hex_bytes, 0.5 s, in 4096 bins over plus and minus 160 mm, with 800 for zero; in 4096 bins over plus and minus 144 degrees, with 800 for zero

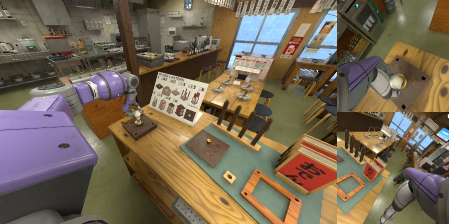R 504 201 -49, 0 100 0, 65 0 76, 96, tips 15 -12 123, 21 106 124, 4 106 125, -13 107 122. L -200 434 556, 43 88 19, 80 -47 36, 22, tips 15 -20 124, 15 -71 126, 6 -44 63, -10 -42 56. Base. Head 40 37. Camera 556, 0 60 80, 100 0 0

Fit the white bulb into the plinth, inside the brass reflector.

8008008008008008000008008008008008008008008008008008008008027B7888800800800EB6800800800800800800800800800800800800800800800800800
